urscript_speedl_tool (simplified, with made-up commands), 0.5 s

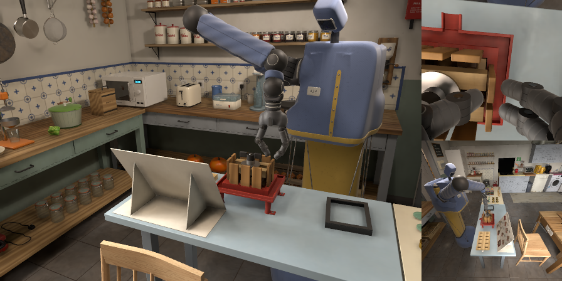R 237 465 1172, 2 100 -3, 92 -3 -40, 19, tips 0 -21 176, 15 20 178, -15 20 178. Base. Camera 1520, -1 33 94, 100 3 0

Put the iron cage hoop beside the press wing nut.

speedl(in_tool([-0.001, 0.001, -0.039, 0.00, 0.00, 0.00]), a=5)
rq_move(223)
set_thumb([0.000, 0.000, 0.000])
set_index([0.000, 0.000, 0.000])
set_middle([0.000, 0.000, 0.000])
set_base([0.000, 0.000, 0.000])
